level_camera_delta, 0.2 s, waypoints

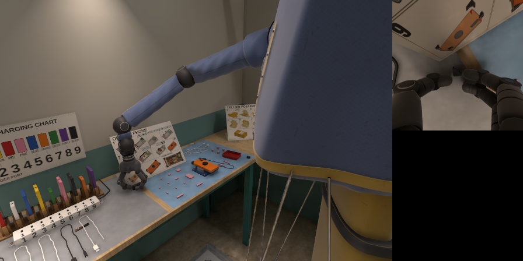R -372 661 978, 0 100 0, 99 0 11, 19, tips 0 -22 159, 15 20 161, -15 20 160. Base. Camera 676, -2 33 94, 100 5 0

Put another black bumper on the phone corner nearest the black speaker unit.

R500500500500500500489t500506500i500494500m500495500 B500500500
